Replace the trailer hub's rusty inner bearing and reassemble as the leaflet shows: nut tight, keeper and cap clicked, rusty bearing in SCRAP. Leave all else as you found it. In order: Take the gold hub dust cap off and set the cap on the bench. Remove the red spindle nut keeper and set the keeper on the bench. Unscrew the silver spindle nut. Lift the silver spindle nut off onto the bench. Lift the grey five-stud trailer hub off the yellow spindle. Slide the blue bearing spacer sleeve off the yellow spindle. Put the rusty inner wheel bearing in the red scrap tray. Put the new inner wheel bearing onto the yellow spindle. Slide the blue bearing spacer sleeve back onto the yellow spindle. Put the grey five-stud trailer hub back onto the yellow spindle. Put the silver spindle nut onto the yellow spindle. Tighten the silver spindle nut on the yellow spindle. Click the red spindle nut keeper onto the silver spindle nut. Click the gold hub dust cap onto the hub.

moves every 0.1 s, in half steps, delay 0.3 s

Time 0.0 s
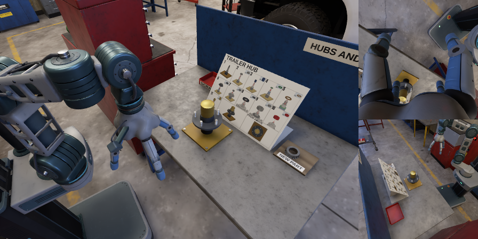C544 R466609330500600500449500586160t500407658i593500658m500593658r407500658e399552333

hold
B501500497
B503500490
B507500479
B511500468
R501500498 B514499459
B516499451
B519499444
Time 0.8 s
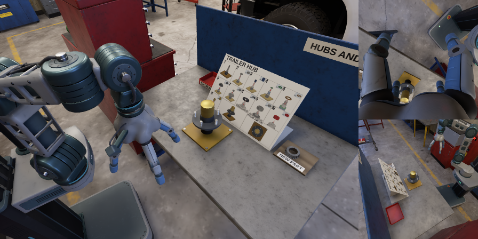C544 R466608326500600500453500588160t500407658i593500658m500593658r407500658e400552332

B521499437
B523498431
R498500499 B525498426
B526498424
B527498423
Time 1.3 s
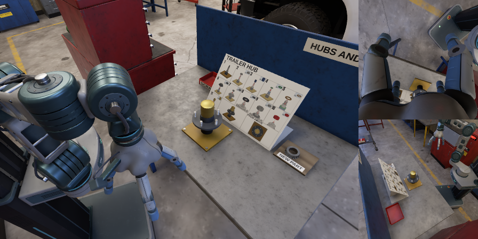C544 R468608306500600500472500596160t500407658i593500658m500593658r407500658e404552326

B527498421
R501500498 B527498422
B526498424
R500500500 B524498428
B523498432
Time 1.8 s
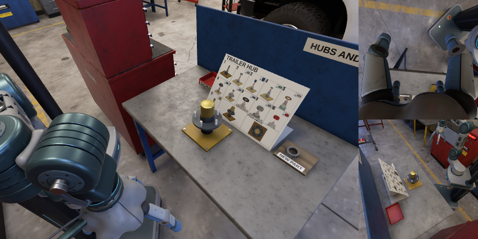C544 R463609277500600500502500600160t500407658i593500658m500593658r407500658e408552316

B521498438
B519499445
B516499453
B513499461
B510499469
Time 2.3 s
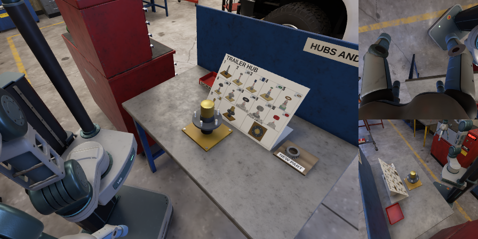C544 R452609254500600500528500596160t500407658i593500658m500593658r407500658e409552306

R502498501 B507499480
B504499490
B502499500
B502499509
R502500501 B504499519
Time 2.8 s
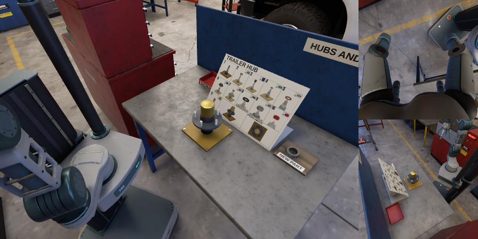C544 R446609245500600500539500592160t500407658i593500658m500593658r407500658e409552301

B506500529
B509500539
R502500501 B511500547
B512500555
B514500563
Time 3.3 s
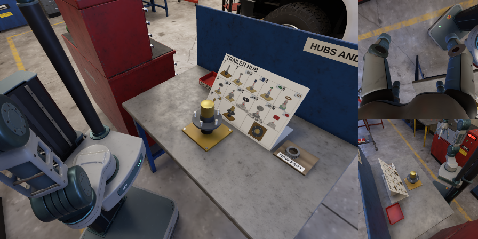C544 R455609248500600500534500594160t500407658i593500658m500593658r407500658e413552301

B516501569
R502500501 B517501575
B518501580
B519501582
R502500501 B519501585
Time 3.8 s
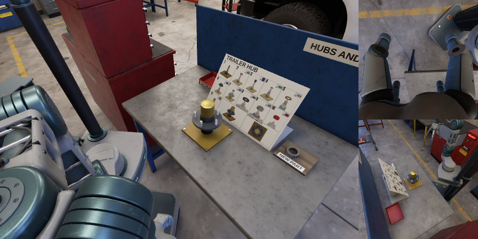C544 R483609262500600500512500599160t500407658i593500658m500593658r407500658e430552305

B519501586
B519501585
B519501583
B519501581
B518501577
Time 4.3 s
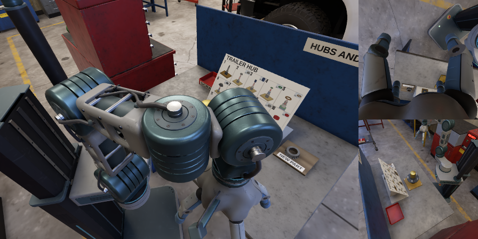C544 R515609291500600500482500598160t500407658i593500658m500593658r407500658e452552315

B516501572
R498498499 B515501566
B513501558
B512501549
B510501540
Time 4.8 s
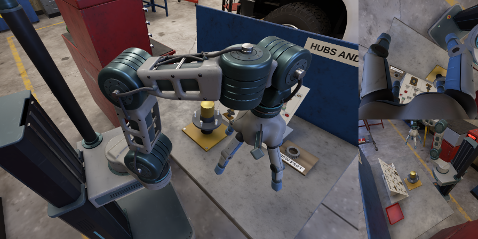C544 R536609325500600500456500590160t500407658i593500658m500593658r407500658e469552331

B508501531
R499500497 B505501521
B503500511
hold
hold
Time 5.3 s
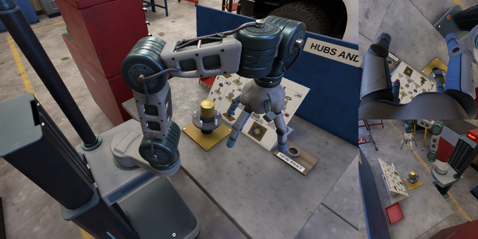C544 R544609347500600500442500581160t500407658i593500658m500593658r407500658e477552343

hold
R495502511500508500500t500511500i490500500m500490500r510500500e501500491 B500500500
R491504523500518500500t500512500i488500500m500488500r512500500e511502462
R486506534500526500500t500511500i489500500m500489500r511500500e522506447
R482510541502532501500t500510499i490500499m500490499r510500499e516510458
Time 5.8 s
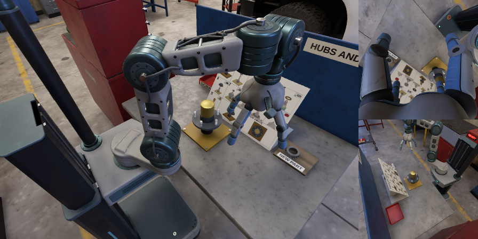C544 R544609348500600500442500581160t500407658i593500658m500593658r407500658e478552345

R479514549502536501500t500511500i490500500m500490500r510500500e511510473
R478514553502538501500t500511500i489500500m500489500r511500500
R478514550503538499500t500512500i489500500m500489500r511500500
R479512549503538499500t500511500i489500500m500489500r511500500
R477512548502538501500t500511500i489500500m500489500r511500500
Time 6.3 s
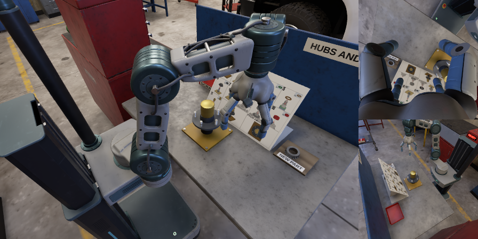C544 R540610359500600499465501594128t500428658i575500658m500575658r425500658e481554336

R479512549502538501500t500512500i489500500m500489500r511500500
R481512550500538500500t500505500i489500500m500489500r511500500
R480510547500536500500t500505500i495500500m500495500r505500500
R480510547502536501500i495500500m500495500r505500500
R480510547503538499500t500506499i493500499m500493499r507500499
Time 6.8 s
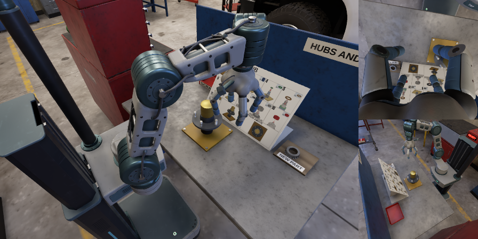C544 R535613372500600500500500600094t500446658i558500658m500558658r442500658e481557336

R479510546501538498500t500516497i476500495m500476495r524500495
R479510546500536500500t500499500i499500500m500499500r501500500
R481510545502536501500
R482510544502538501500
R481510543500538500500
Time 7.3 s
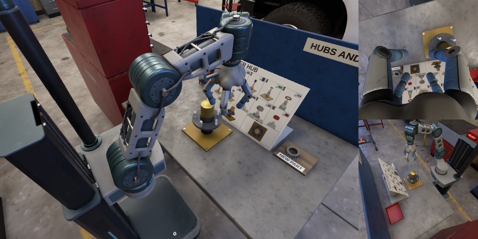C544 R529616384500600500534500594065t500457656i541500656m500541656r459500656e479560340

R480510544500536500500
R481510545500536500500
R481510543501538498500
R481510543501538498500
R481508543500536500500
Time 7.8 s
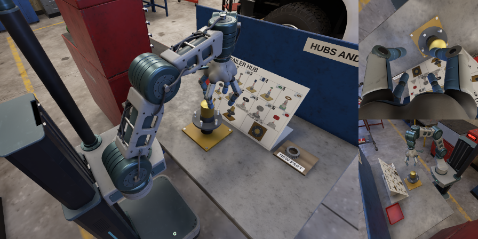C544 R524618396500600500563500577083t500449657i551500658m500551658r449500658e478562345

R482508541502536501500
R483510539502534501500
R485506529501526498500
R492504519500516500500
R496502509500508500500
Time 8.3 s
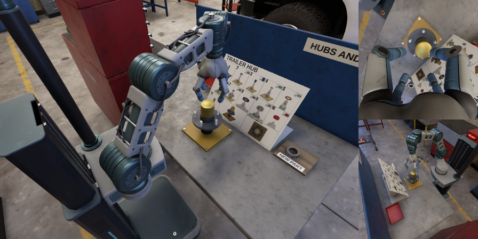C544 R519621407500600500586500551083t500449657i551500658m500551658r449500658e477564351

R498502506500504500500
hold
hold
R502500501
hold
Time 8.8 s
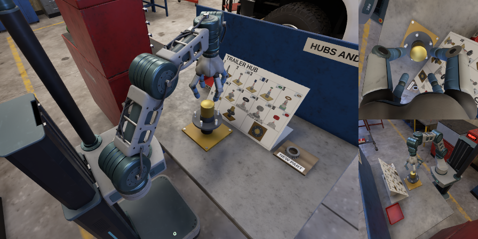C544 R517622411500600500591500541083t500449657i551500658m500551658r449500658e476566354

hold
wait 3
Re486502503
hold
Re483498503
R500510500
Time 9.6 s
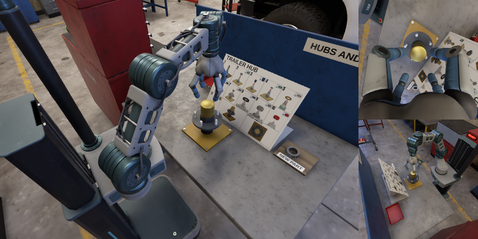C544 R518622411500600500591500541083t500449657i551500658m500551658r449500658e476566354

R497532501e490494500
R499558502e495490497
R499582502e502486497
R497588501e507490500
R497570501e509494501
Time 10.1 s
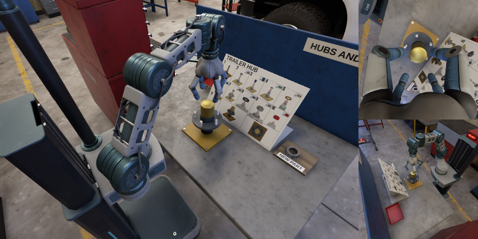C544 R517625411500600500591500541083t500449657i551500658m500551658r449500658e473565354

R497546501e506496502
hold
R500504500
hold
R500500500
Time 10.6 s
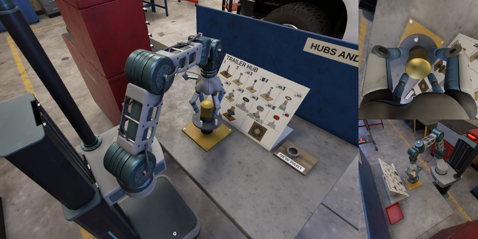C544 R517644411500600500591500541083t500448657i551500658m500551658r449500658e474563355

Rt500505500i495500500m500495500r505500500
Rt500512500i488500500m500488500r512500500
Rt500512500i488500500m500488500r512500500
Rt500512500i487500500m500487500r513500500
Rt500503499i495500499m500495499r505500499
Rt500513496i480500493m500480493r520500493
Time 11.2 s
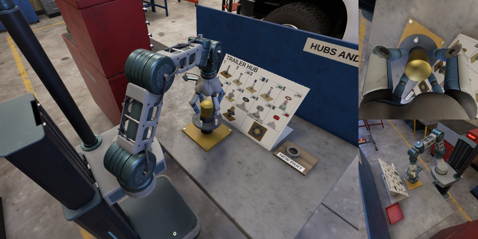C544 R517644411500600500591500541074t500454658i546500658m500546658r454500658e475563355

Rt500525489i463500481m500463481r538500481
Rt500533483i452500470m500452470r549500470
Ri453500471m500453471
hold
R500498500
